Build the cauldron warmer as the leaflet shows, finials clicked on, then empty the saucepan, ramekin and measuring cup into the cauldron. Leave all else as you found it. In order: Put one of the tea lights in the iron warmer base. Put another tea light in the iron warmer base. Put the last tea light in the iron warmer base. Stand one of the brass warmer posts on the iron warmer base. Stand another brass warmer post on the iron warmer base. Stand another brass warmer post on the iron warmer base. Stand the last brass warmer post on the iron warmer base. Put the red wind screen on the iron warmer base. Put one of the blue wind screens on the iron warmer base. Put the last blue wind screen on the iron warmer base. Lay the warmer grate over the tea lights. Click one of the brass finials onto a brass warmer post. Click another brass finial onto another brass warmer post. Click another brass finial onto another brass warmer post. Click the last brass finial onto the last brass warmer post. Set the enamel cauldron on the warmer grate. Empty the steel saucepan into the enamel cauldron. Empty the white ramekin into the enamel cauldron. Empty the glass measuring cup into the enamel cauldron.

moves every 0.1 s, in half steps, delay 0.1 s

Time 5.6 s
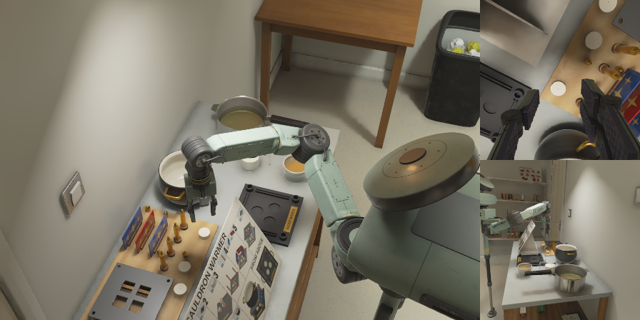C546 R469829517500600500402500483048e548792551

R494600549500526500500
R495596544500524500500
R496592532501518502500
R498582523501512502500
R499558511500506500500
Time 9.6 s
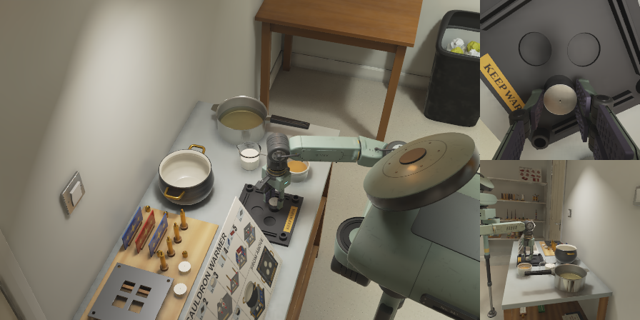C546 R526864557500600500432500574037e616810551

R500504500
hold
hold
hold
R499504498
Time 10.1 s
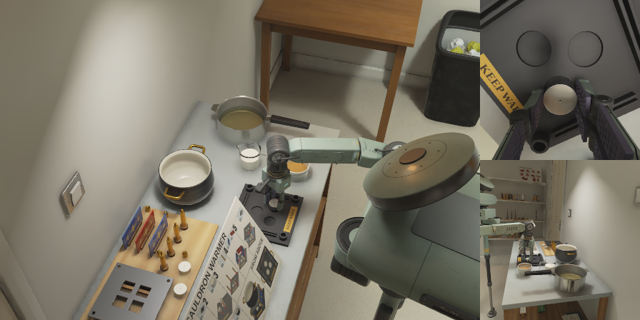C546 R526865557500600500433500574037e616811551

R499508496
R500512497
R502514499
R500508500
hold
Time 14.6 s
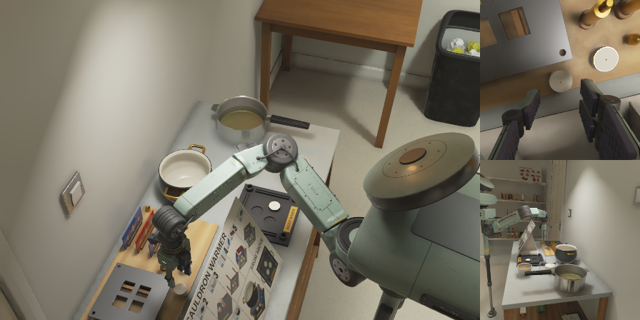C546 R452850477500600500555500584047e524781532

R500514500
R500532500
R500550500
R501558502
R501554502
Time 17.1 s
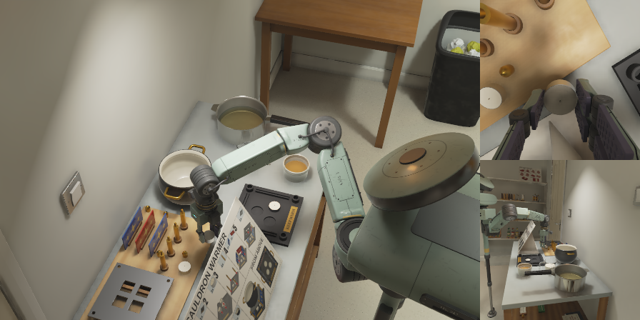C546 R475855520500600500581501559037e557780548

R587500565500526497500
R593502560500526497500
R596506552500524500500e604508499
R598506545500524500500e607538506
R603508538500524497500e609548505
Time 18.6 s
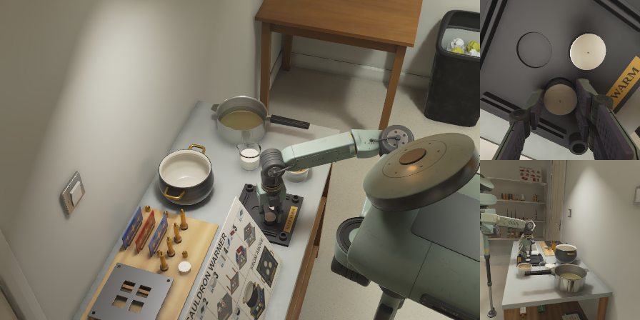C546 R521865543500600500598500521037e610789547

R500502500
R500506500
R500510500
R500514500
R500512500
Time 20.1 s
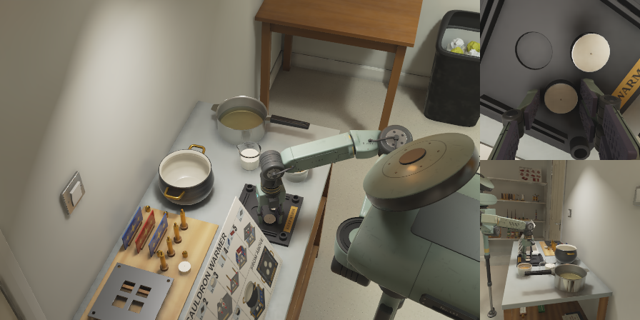C546 R521866543500600500598500521047e610790548

R468464493
R439468486e440488519
R413476477
R398480469
R397484462
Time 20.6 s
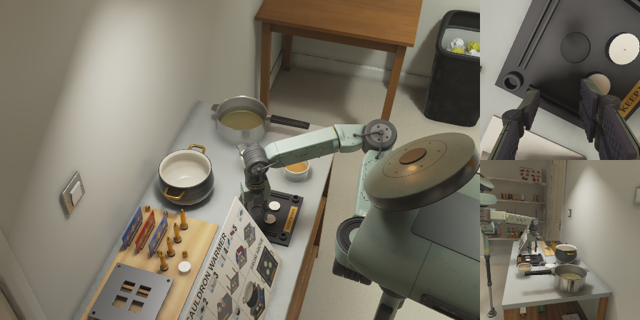C546 R506858539500600500598500521047e598786551

R399486452
R400488446
R404490439
R410492434
R414496429
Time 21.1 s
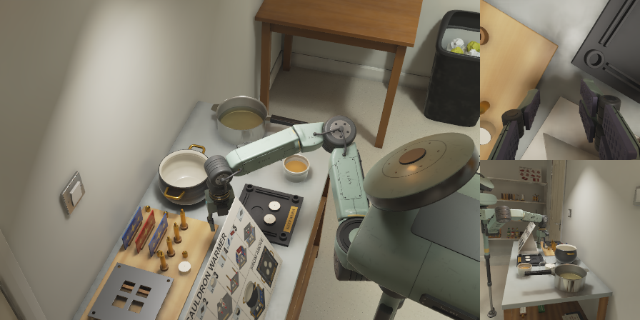C546 R480855525501600500598499521047e568783552

R418498425
R422500420e406506475
R426502416
R440510425
R452518441
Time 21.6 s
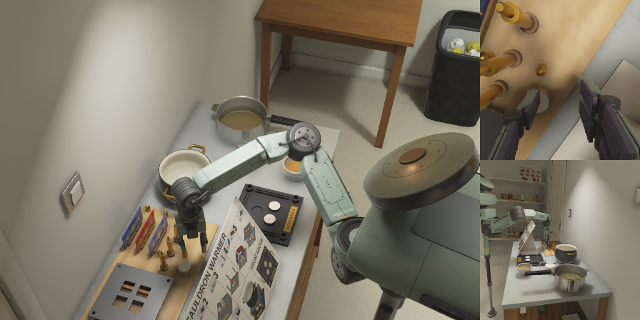C546 R460855504501600500598499521047e542783545

R470524465500500503500
R487528485
R496520495
R500510500
hold
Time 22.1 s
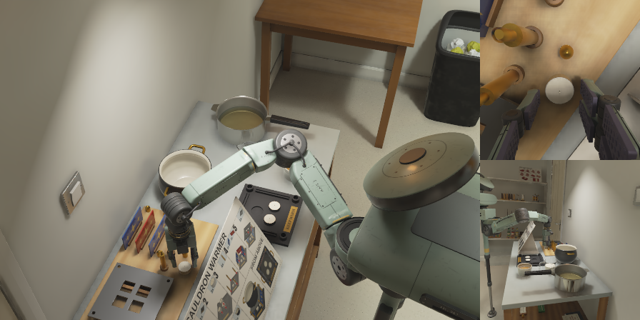C546 R454861497500600500598500521047e532786541

hold
hold
R500508500
R500520500
R500528500
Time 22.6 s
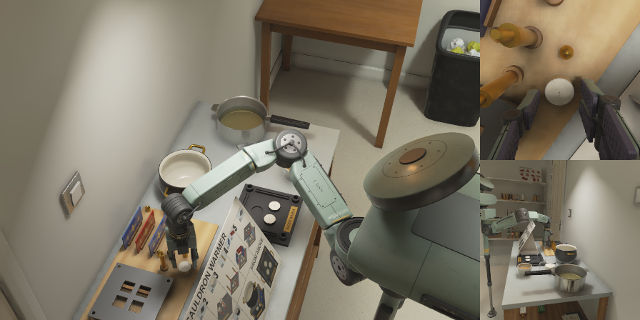C546 R454862497500600500598500521047e532786541

R499528498502500499488
R499520498
hold
hold
hold
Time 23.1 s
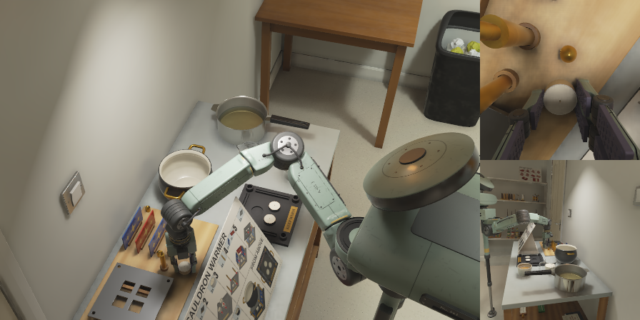C546 R454867497500600500598499521037e530789541

R500490500
R501478502
R508466512
R519458526
R539460546
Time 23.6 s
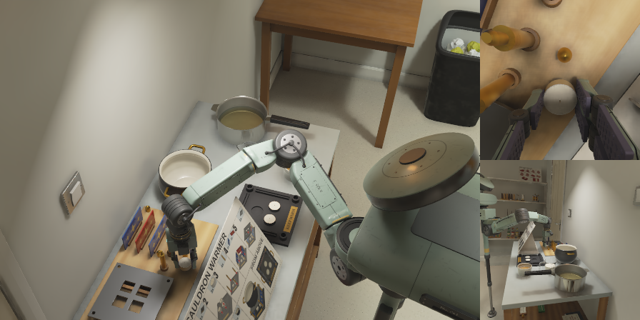C546 R455862498500600501598500521037e532787541

R556464563
R568472574
R576482580500500500500
R579492578
R581500578
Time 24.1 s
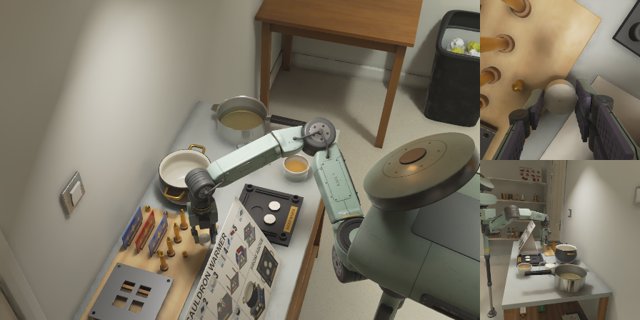C546 R472854516500600501598500521037e552782548

R580506576
R581510578
R582510575
R582510575
R583510577
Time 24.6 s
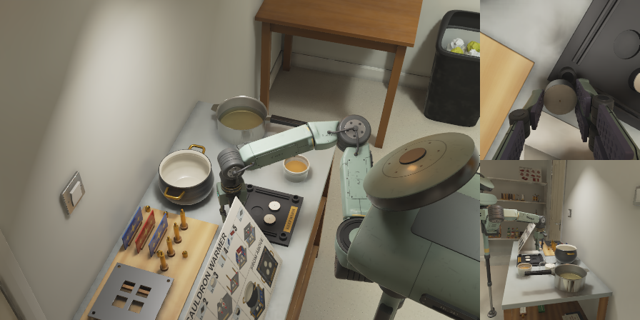C546 R493856537500600500598500521037e579783552

R580510573
R570516564
R551526548
R531534531
R514532514
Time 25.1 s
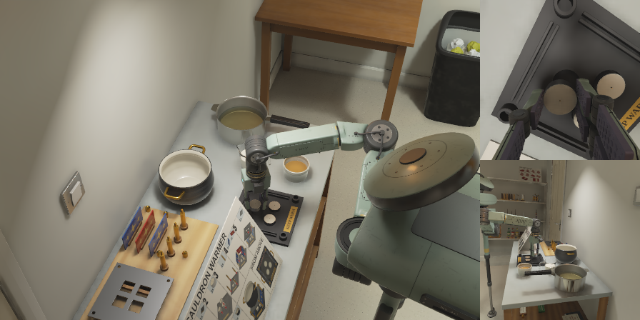C546 R510861553500600500598500521037e599787550

R503522503
hold
hold
hold
R502500499
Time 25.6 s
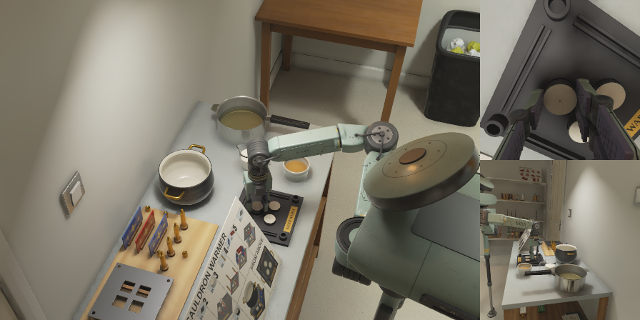C546 R511865554500600501598500521037e600789551

R502504499497500497500
R500510500496500495500
R500514500
R500514500
hold
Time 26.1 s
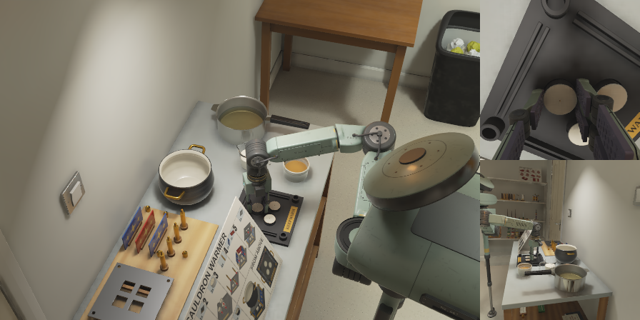C546 R511867554502600499598498521037e599790552

hold
hold
R500500500502500499510
hold
hold
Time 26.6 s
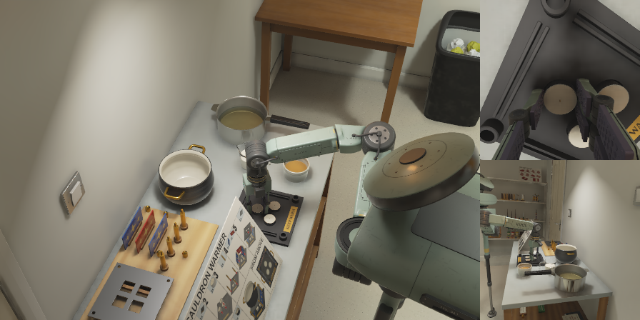C546 R511867554503600499598498521040e599790552

hold
R500496500
R500486500
R496474498500500500487
R481460493
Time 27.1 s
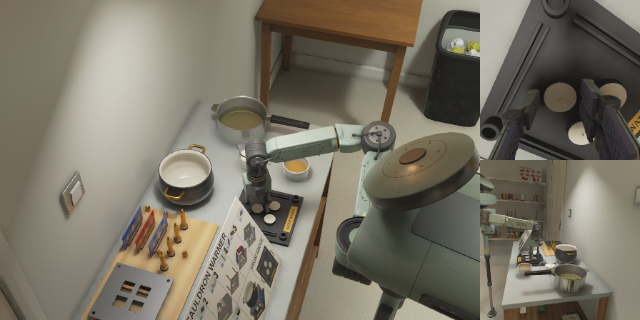C546 R511865554503600500598497521047e599790552

R463450484
R444444474
R429444468
R421446465498500501500
R418450462500500503500
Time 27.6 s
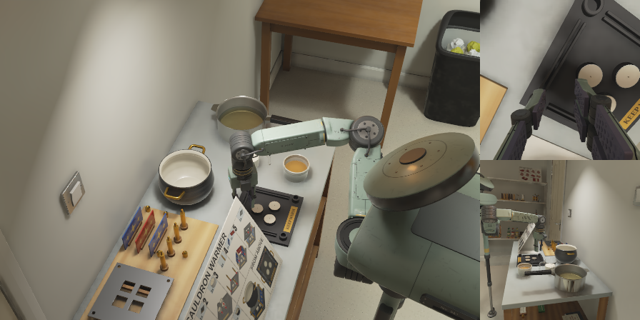C546 R498852548503600499598497521034e588784551

R414452460
R412458461
R412466461
R407472458
R407478458
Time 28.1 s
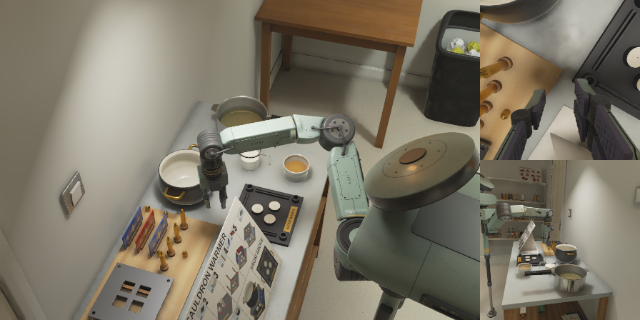C546 R475841537502600499598498521034e566779549

R404484458501500504500
R407490461
R414496463
R432508469
R451520479
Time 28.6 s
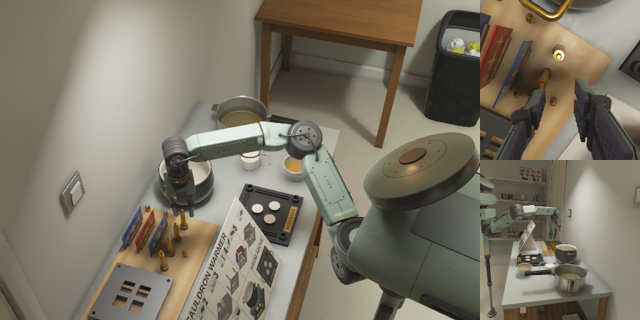C546 R451837526501600499598499521034e542780543

R475526492
R493524498
hold
R500504500
hold
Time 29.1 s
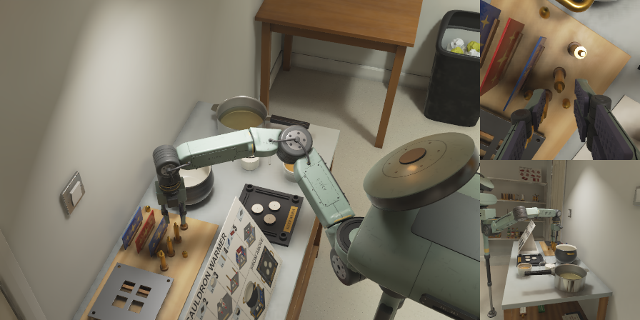C546 R447842524500600500598500521034e535783541

hold
R500502500
R500510500
R500520500
R500532500
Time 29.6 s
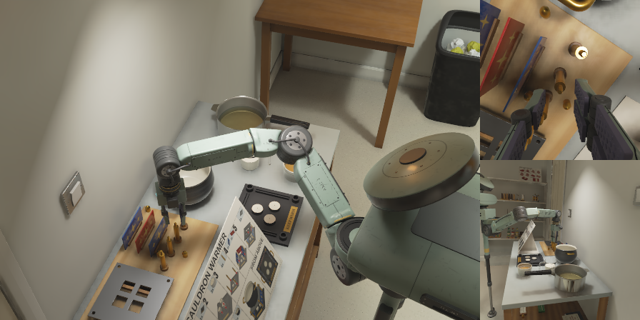C546 R447844524500600500598500521034e535783541

R500540500
R500544500501500502500
R500540500
R500532503
R500522500500500500474
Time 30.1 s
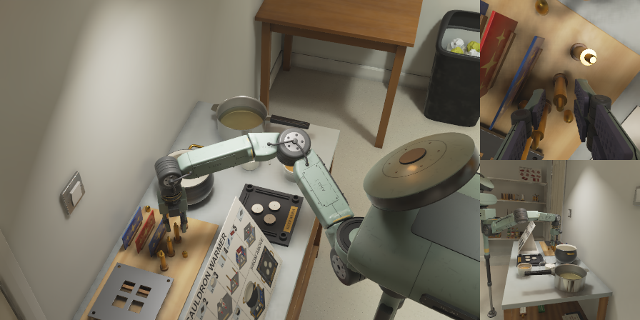C546 R447854524500600500598500521034e535787543

hold
hold
hold
R500500500
hold
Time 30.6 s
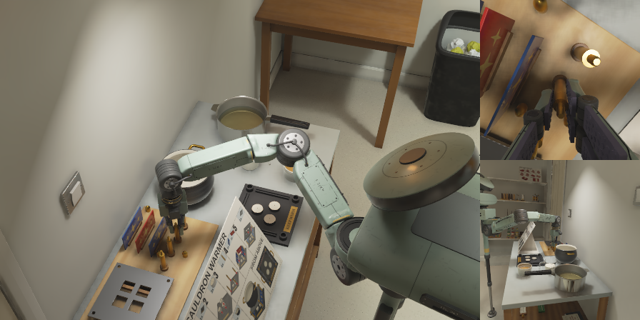C546 R447856524500600500598500521015e535788543

hold
hold
R500498500
R500488500
R500478500
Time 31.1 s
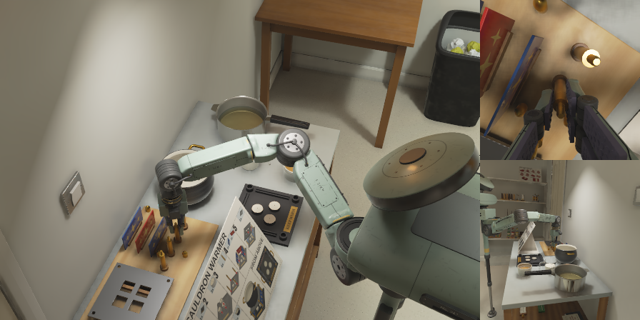C546 R447856524500600500598500521014e535788543

R501470502
R507468502
R521466506
R539464509
R561462516
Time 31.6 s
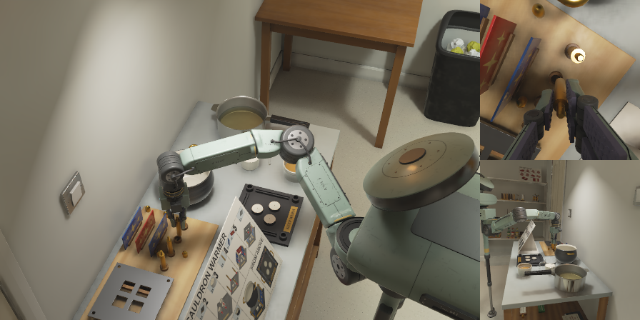C546 R449848525499600501598501521014e537784543

R581464521
R593470526
R600480528
R600492528
R598502530
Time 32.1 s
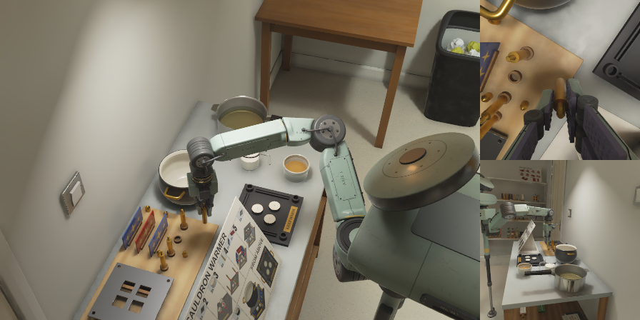C546 R472840532499600501598501521014e559777547

R591512528
R579520525
R557526518
R531526508
R514526504
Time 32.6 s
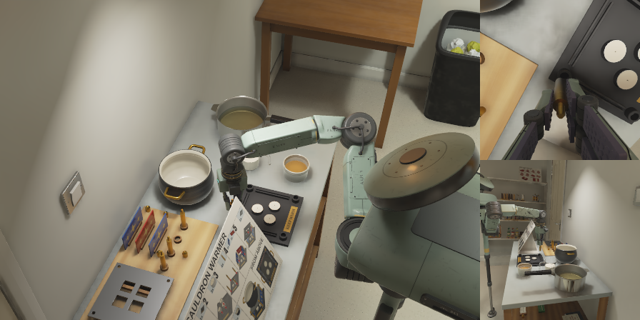C546 R492845538499600500598501521014e581777549

R504522502
hold
hold
R500498500
hold
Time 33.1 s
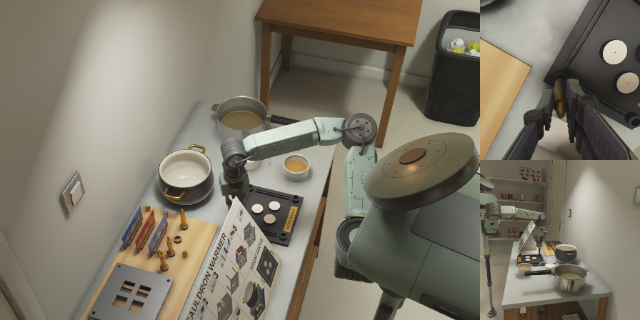C546 R493849538500600500598500521014e582779549

R500500500
R498504501500502497500
R498510501
R498512501
R500510500
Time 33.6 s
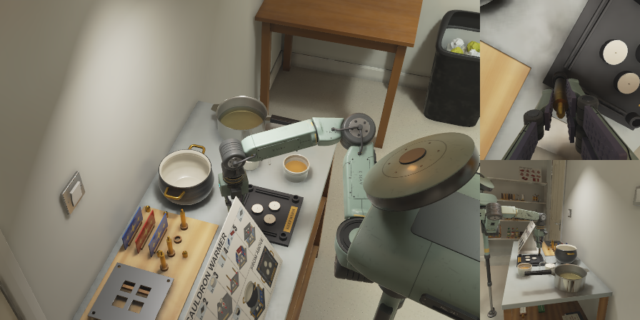C546 R492850538501600501598499520014e581779550

R500510500
R500512500
R500512500
R502510499
R502510499
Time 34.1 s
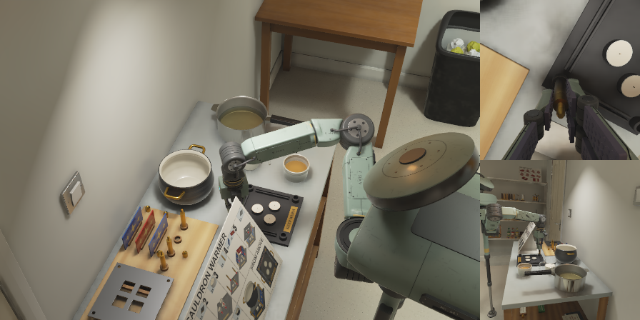C546 R492853538501600501598499520014e581780550

R500510500
R500510500
R500506500
hold
hold
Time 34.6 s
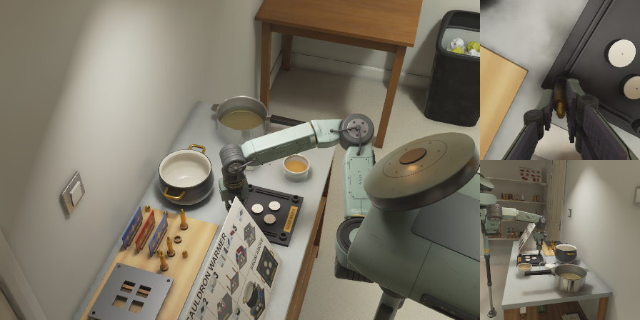C546 R492855538501600501598499520014e580781551

R500504500500498500513
hold
R500504500500500500500
hold
hold
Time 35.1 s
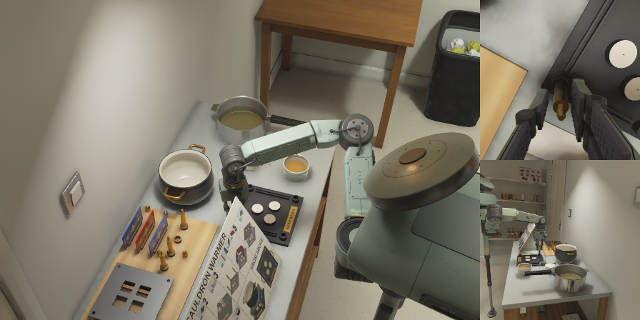C546 R492856538501600501598499521027e580781551

hold
R500494500
R500482500
R501462502
R500442500
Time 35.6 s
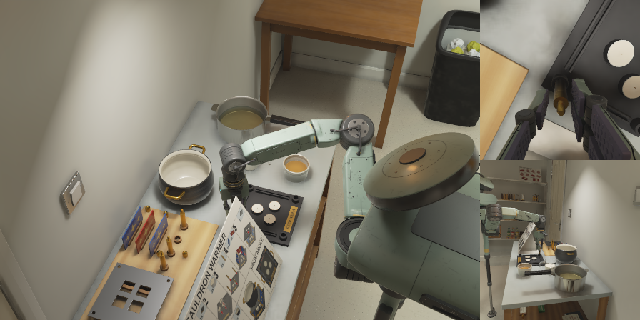C546 R492853538501600501598499521027e581780550

R490436495500500500507
R477446485
R457458471
R434464456
R419468445
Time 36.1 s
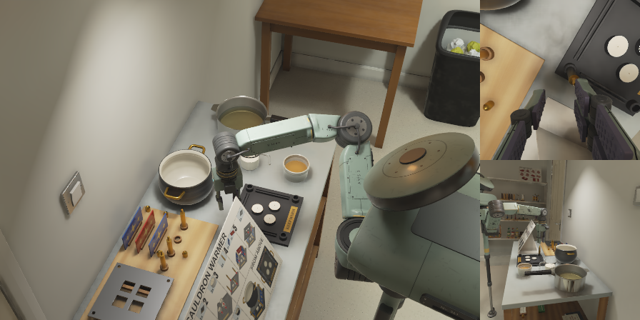C546 R486839534501600501598499521034e577775547

R413474440
R414480439
R414488439
R414496439498500501500
R413502437
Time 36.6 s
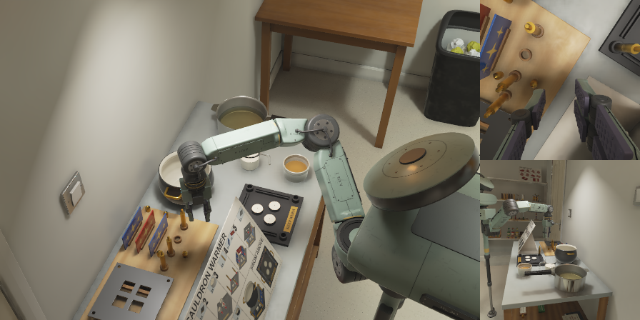C546 R464833518501600501598499521034e553772542

R413510437
R413518437
R423524442
R437528454
R459530470
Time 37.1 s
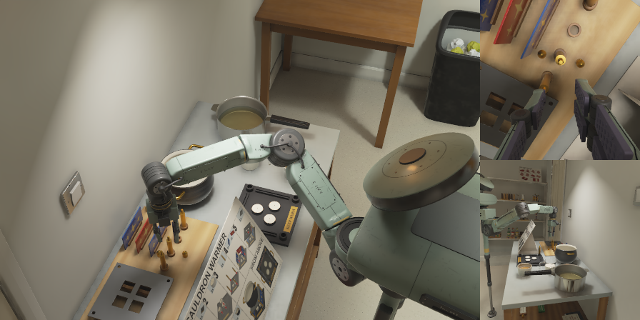C546 R442837501502600500598499521034e528776532

R480530486
R495522497
R500510500
R498502501
hold
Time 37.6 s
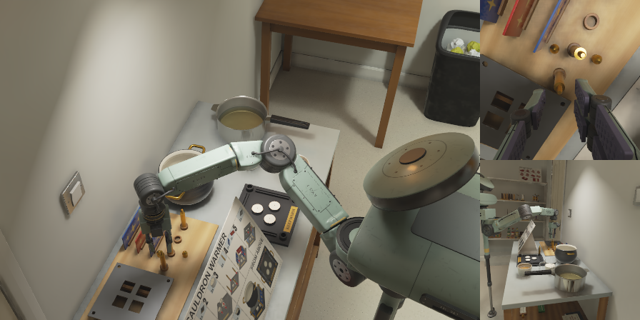C546 R438843498501600500598499521034e522780530

hold
R502510499
R502520499e500520513
R502530499500500503500e497534521
R500538500e494544524
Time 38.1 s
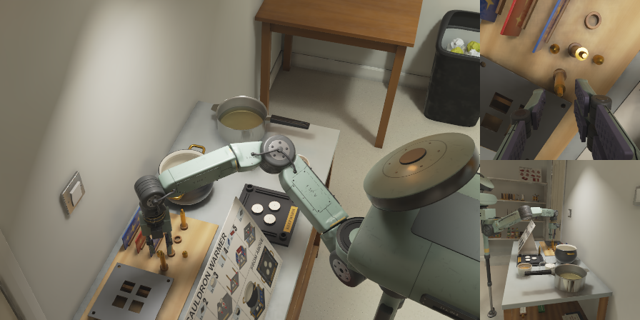C546 R438845498500600500598500521034e522782531

R500542500e488548520
R500542500e487552519
R500534500e492542515
R500524500e495530510
R500512500e495516504
